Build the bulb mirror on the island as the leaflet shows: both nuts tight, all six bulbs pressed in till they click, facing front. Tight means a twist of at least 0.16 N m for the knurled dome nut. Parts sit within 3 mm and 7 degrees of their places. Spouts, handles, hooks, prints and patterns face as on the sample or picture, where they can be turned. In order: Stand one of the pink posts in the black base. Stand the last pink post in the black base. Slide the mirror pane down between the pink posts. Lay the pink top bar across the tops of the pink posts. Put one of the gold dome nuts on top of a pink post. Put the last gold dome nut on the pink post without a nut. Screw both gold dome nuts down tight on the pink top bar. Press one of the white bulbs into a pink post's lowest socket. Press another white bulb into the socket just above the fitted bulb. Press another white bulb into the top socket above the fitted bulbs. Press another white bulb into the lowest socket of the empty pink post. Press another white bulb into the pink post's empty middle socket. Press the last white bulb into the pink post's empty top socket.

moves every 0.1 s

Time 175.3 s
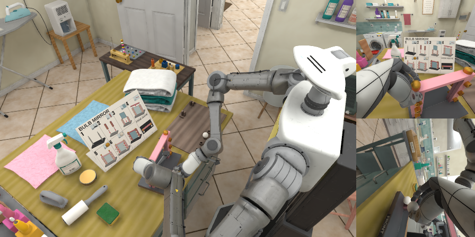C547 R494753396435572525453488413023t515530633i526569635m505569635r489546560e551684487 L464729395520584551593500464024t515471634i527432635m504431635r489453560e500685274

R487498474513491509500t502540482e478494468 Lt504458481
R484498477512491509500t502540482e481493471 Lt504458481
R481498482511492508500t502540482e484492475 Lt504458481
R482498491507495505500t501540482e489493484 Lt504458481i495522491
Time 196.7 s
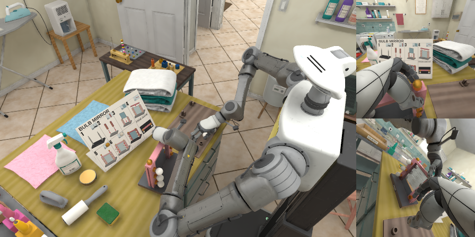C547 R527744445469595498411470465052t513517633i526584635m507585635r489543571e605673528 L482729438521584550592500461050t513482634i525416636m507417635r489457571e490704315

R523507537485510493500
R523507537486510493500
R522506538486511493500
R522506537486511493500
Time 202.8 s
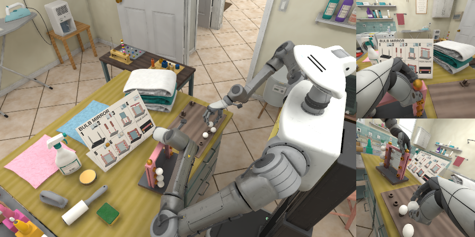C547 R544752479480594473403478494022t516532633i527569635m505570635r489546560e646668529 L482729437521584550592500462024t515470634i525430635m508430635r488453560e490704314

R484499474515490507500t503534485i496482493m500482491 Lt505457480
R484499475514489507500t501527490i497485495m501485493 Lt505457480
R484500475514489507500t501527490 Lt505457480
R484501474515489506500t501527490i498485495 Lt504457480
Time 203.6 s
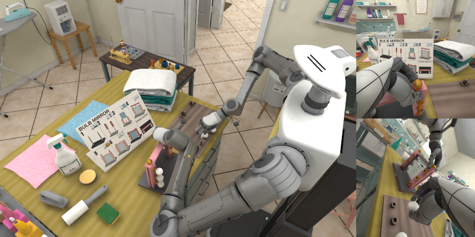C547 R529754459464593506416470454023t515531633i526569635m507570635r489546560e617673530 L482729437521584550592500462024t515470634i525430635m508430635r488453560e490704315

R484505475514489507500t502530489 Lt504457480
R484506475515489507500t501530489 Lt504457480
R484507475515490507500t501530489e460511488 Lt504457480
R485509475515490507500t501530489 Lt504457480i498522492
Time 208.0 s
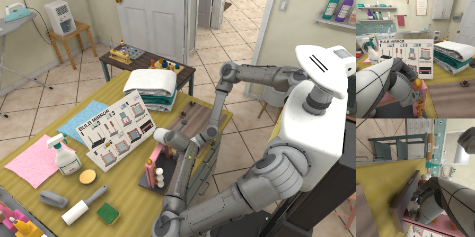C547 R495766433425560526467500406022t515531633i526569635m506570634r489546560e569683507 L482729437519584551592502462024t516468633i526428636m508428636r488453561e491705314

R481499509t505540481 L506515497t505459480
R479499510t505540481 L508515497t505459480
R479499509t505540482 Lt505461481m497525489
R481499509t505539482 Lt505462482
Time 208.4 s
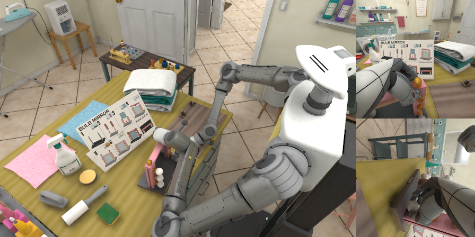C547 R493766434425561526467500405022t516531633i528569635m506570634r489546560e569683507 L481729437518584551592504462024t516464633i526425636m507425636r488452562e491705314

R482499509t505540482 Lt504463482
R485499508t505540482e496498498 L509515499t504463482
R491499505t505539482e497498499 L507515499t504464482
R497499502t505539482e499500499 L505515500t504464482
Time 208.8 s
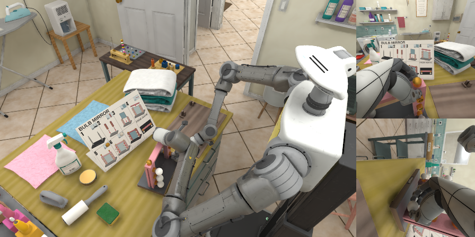C547 R493766434424560526467500406022t516531633i528569635m506570634r489546560e568683507 L481729437517584551592504462024t516464633i525424636m507424636r488453560e491705314

R503499499t505540482e501501500 L503514501t504464482
R508499497t505540482e501501500 L502513501t504463482
R510499497t505540482 L502512501t505462481
R510499496t505539481 Lt505461480
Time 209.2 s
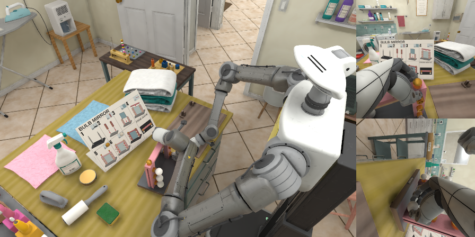C547 R494766434424559527466500406022t516532633i527569635m506570635r489546560e568683507 L481729437519584551592502462024t516468634i525428635m507428635r488453559e491705314

Rt505539482i496480492m500479490 L502511500t505460480
Rt504539482 Lt505459481
Rt504539482 Lt505458480m499522490
Rt504539482 Lt505457480
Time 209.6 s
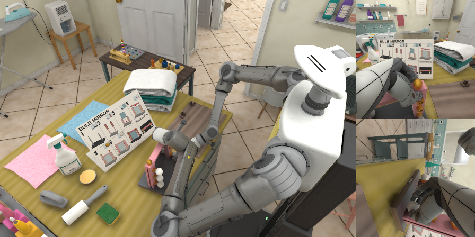C547 R495766433424559527466500406022t516532633i527569635m507571635r489546560e569683507 L481729437520584551592501461024t515470634i525430635m507430635r488453560e491705314

Rt504539481 Lt505457480
Rt504539481 Lt505457480
Rt504539481 Lt505457480
Rt504539481 Lt505457480
R504499499t502521493i498490497m499489496 L500509500t505457480
R503499499t500501500i500500501m500499500 L500506500t505457480
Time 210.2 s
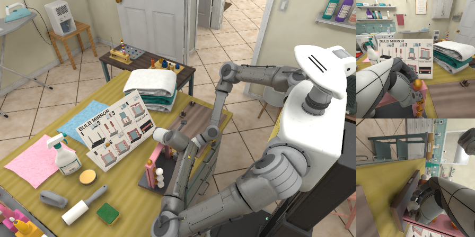C547 R495766433424559527466500406023t515531633i527570635m506571636r489546560e569683507 L482729437521584551592501461024t515470634i525430635m507430635r488453560e491705314

R502499500t500499500i500501500m500501500 L500503500t505457480
R501500500 L501501500t505457480
R501500500t500500499i500500499m500500499 L501500500t505457480
R503499499i500501500m500501500 Lt505457480
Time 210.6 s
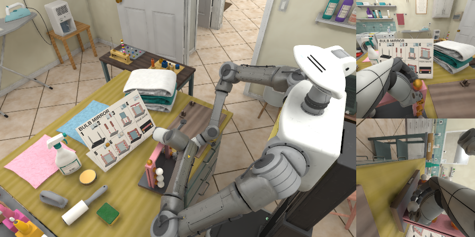C547 R495766433424559527466500406027t515529633i527572635m507573635r489546560e569683507 L481729437521584550592500461024t515470634i525430635m507430635r488453560e490704314

R507498497t499496500i500505500m500505500r500500501 Lt505457480
R514496494t499492501i499508500m500508500r500498505 Lt505457480
R522494493499501499500t498490501i499510500m500510500r500497507e505500504 Lt505457480
R530492494496503498500t499491500i499508500m500508500r500498507e510500508 Lt505457480
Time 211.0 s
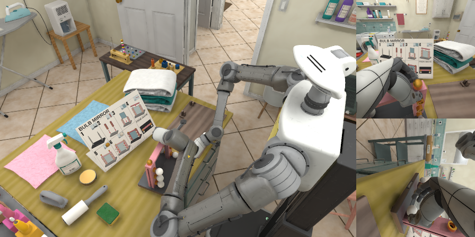C547 R502765431425561527465499406045t514521634i526581636m507583636r489544566e570683508 L481729437521584550592500462024t515470634i525430635m507430635r488453560e490704314

R531491500492506497500t499495500m500504500r500499506e517501512 Lt505457480
R526492509489509495500e523500516 Lt505457480
R520493515487510493500e526498517 Lt505457480
R517495517486511493500r500500501e528499517 Lt505457480
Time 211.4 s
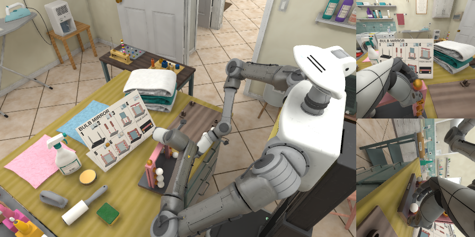C547 R513762435434571525453487413052t513517634i526584635m507585636r489543571e579683514 L481729437521584550592500462024t515470634i525430635m507430635r488453560e490705314

R514495518486511493500e528498516 Lt505457480
R514496518486511493500e529498515 Lt505457480
R514496519486511493500e530497514 Lt505457480
R514496519486511493500e530496513 Lt505457480
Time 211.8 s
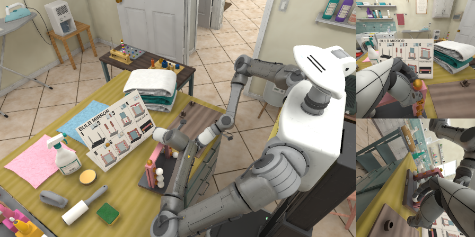C547 R519761443446582519438477425052t513517634i526584635m507585636r489543571e591682521 L481729437521584550592500462024t515470634i525430635m507430635r488453560e490705314

R513495519487511494500e529495512 Lt505457480
R514496519487511494500e529495511 Lt505457480
R514496519486511493500 Lt505457480
R514496519486511493500 Lt505457480
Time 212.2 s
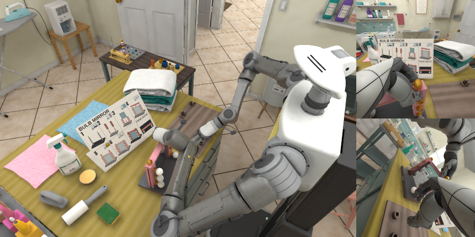C547 R525759451458590509424470442052t513517634i526584635m507585636r489543571e604680526 L481729437521584550592500462024t515470634i525430635m507430635r488453560e490704314

R514496519486511493500 Lt505457480
R514496519486511493500 Lt505457480
R514496519486511493500 Lt505457480
R514496519487511493500e528492505 Lt505457480
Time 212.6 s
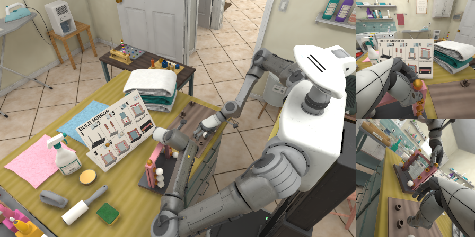C547 R531758459468595496413469462052t513517634i526584635m507585636r489543571e617677529 L481729437521584550592500462024t515470634i525430635m507430635r488453560e490704314

R514496519487511493500e527492504 Lt505457480
R514496519486511494500e528494502 Lt505457480
R515497519486511493500 Lt505457480
R515497520486511493500 Lt505457480
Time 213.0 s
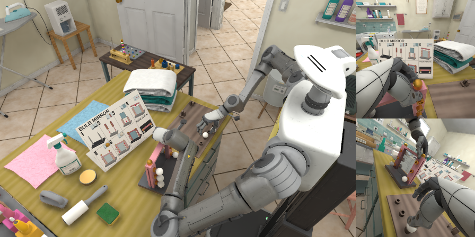C547 R537757467477595481405473482052t513517634i526584635m507585636r489543571e629674530 L482729437521584550592500462024t515470634i525430635m507430635r488453560e490704314

R514497520486511493500 Lt505457480
R514497519486511493500 L501500499t505457480
R514497519487511493500 Lt505457480
R515497519487511493500 Lt505457480
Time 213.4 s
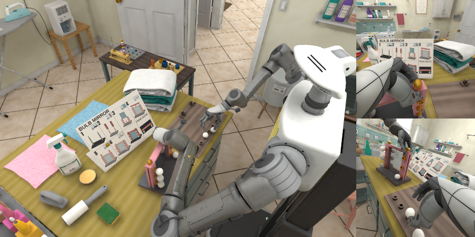C547 R543755475483592465402482503052t513517634i526584635m507585636r489543571e641672529 L482729437521584550592500462024t515470634i525430635m507430635r488453560e490704314

R515498519486511493500 Lt505457480
R515499519486511493500 Lt505457480
R514502517487510494500 Lt505457480
R513505516489510494500 Lt505457480
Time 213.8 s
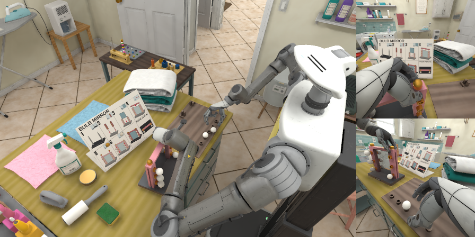C547 R549756482485585450402495520052t513517634i526584635m507585636r489543571e651671527 L482729437521584550592500462024t515470634i525430635m507430635r488453560e490704314

R510510512491508495500 Lt505457480
R506513506495504497500 Lt505457480
R503511502498502499500 Lt505457480
R501505500 Lt505457480
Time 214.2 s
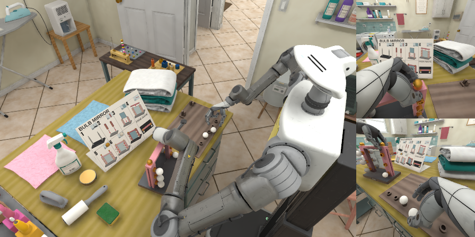C547 R551760485485582445404501526052t513517634i526584635m507585636r489543571e655674526 L482729437521584550592500462024t515470634i525430635m507430635r488453560e490704314

Lt505457480
Lt505457480
Lt505457480
Lt505457480
Lt505457480
R500498498 Lt505457480
Lt505457480
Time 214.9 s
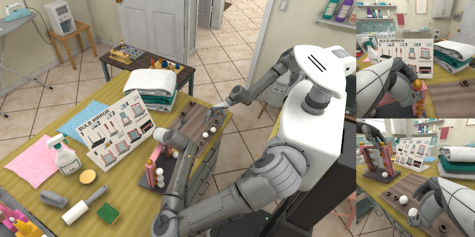C547 R551760485485582445404500526052t513517634i526584635m507585636r489543571e655674526 L482729437521584550592500462024t515470634i525430635m507430635r488453560e490704314

Lt505457480
Lt505457480
Lt505457480
R500501499t500502500i500498500m500498500 Lt505457480
R500506499t501505500i500495500m500494500 Lt505457480
R500511498i500495500 Lt505457480
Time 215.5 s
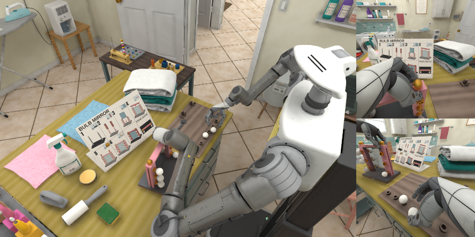C547 R551762485485582445404500526045t514520634i526581636m507581636r489543571e654675525 L482729437521584550592500462024t515470634i525430635m507430635r488453560e490704314

R500515498500499501500t500501500i499499500m500499500 Lt505457480
R500518498t501510498i499495499m500495498r500500499 Lt505457480
R500516498t500501500i500499500m500499500r500500501 Lt505457480
R500512499t500503500i500498500m500498500r500501500 Lt505457480
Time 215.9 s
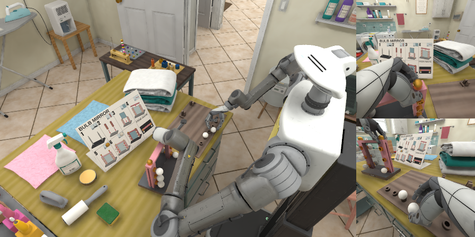C547 R551769485485582444403500526037t514525633i525578635m507578635r489543571e655682523 L482729437521584550592500462024t515470634i525430635m507430635r488453560e490704314

R500506499500500500500t499497501i500501501m500501501r500500501 Lt505457480
Ri500501500m500501500 Lt505457480
Lt505457480
Lt505457480
Rt500502500i500498500m500498500 Lt505457480
Rt501505500i500495500m500495500 Lt505457480
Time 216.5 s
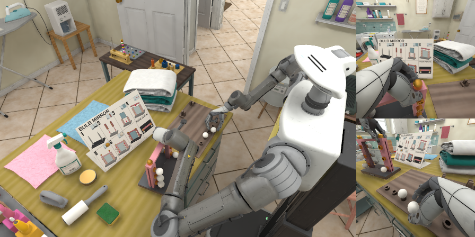C547 R551770485485582444403500526039t514523634i525578635m507578635r489543572e655684523 L482729437521584550592500462024t515470634i525430635m507430635r488453560e490704314

Lt505457480
Rt501504500i500495500m500495500 Lt505457480
Rt501504500i500495500m500495500 Lt505457480
Rt501504500i500495500m500495500 Lt505457480
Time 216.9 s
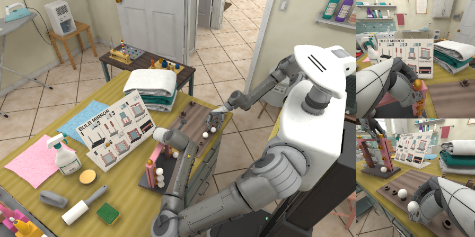C547 R551770485485582444403500526028t515528634i526572636m507573636r489543572e655684523 L482729437521584550592500462024t515470634i525430635m507430635r488453560e490704314

Rt500501500i500499500m500499500 Lt505457480
Rt502518495i499493498m500493497r500500498 Lt505457480
Rt504534487i498485495m499485493r500500497 Lt505457480
Rt505543480i497479492m499479490r500500497 Lt505457480
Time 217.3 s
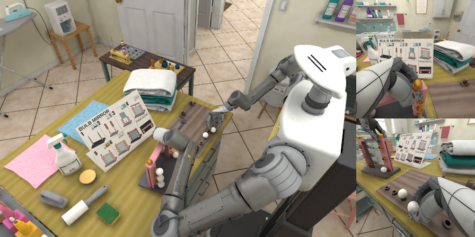C547 R551770485485582444403500526024t515531634i526571635m506571635r489543570e655684523 L482729437521584550592500462024t515470634i525430635m507430635r488453560e490704314

Rt505541481r500500497 Lt505457480
Rt505541481i497477491m500477489r500500497 Lt505457480
Rt505540481r500500497 Lt505457480
Rt505541481r500501497 Lt505457480
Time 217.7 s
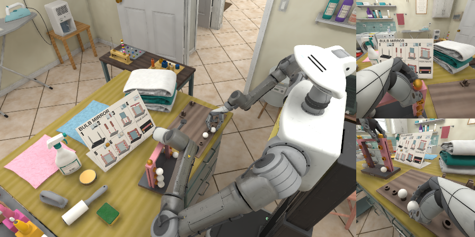C547 R551770485485582444403500526023t515532634i528569635m509571635r489543566e655684523 L482729437521584550592500462024t515470634i525430635m507430635r488453560e490704314

Rt505541481i495479492r500501497 Lt505457480
R500498499t505542480r500501497 Lt505457480
R500490499t505542480r500501497 Lt505457480
R500480498t506542480 Lt505457480
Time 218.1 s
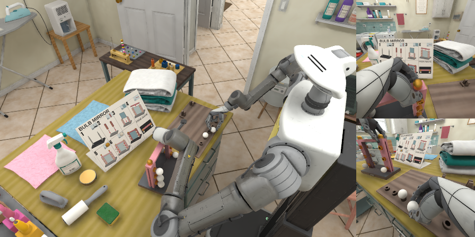C547 R551768485485582444403500526023t515531634i527569635m510571635r489545562e655683523 L482729437521584550592500462024t515470634i525430635m507430635r488453560e490704314

R499470496502498501500t506542480r500501498 Lt505457480
R496465493504496502500t506542480r500502499 Lt505457480
R491469487508494504500t506542480 Lt505457480
R487478482512491506500t506542480 Lt504457480
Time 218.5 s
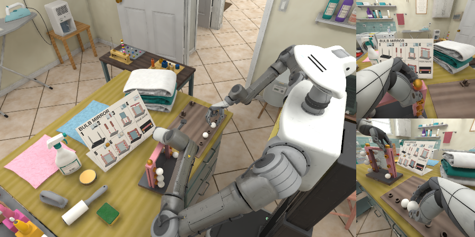C547 R549756482485585449402495521023t515531634i527569635m510571635r489547560e652672527 L482729437521584550592500462024t515470634i525430635m507430635r488453560e490704314

R485487480514489508500t506542480 Lt504457480
R485492479514488508500t506542480e474496507 Lt504457480
R486494479514488508500t507542480 Lt504457480
R486493479514488508500t507542480 Lt504457480
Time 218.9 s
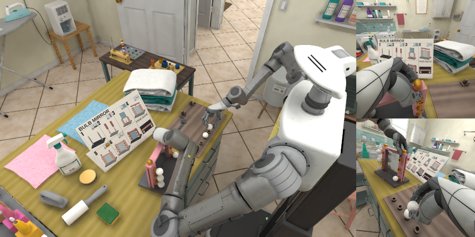C547 R542752475482592465402481502023t515531634i527569635m510571635r489547560e642669530 L482729437521584550592500462024t515470634i525430635m507430635r488453560e490705314

R486493478513489507500t507542480m496477489 Lt504457480
R486494479514489507500t507542480 Lt504457480
R486494479514489508500t507542480 Lt504457480
R486494479514489508500t507542480 Lt504457480
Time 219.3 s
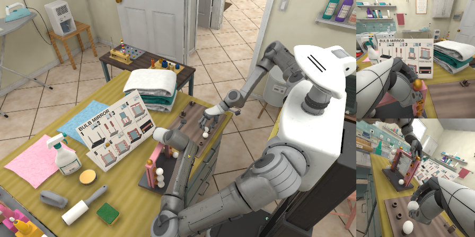C547 R536750467475595480406472481022t515532634i527570635m507571635r489547560e631669531 L482729437521584550592500462024t515470634i525430635m507430635r488453560e490705314

R486495479514488507500t507542480 Lt504457480
R486495479514488507500t507542480 Lt504457480
R486495479514489508500t507542480i496478492e466498499 Lt504457480
R487495480514489508500t507542480m499478490 Lt504457480
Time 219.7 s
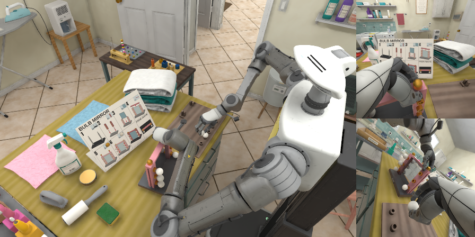C547 R530748459466594495415467460022t515532634i527570635m507571635r489547560e617669531 L482729437521584550592500462024t515470634i525430635m507430635r488453560e490705314

R487496480514489507500t507542480 Lt504457480
R487497480514489507500t507542480 Lt504457480
R487498480514489508500t507542480 Lt504457480
R487498480514489508500t507542480 Lt504457480
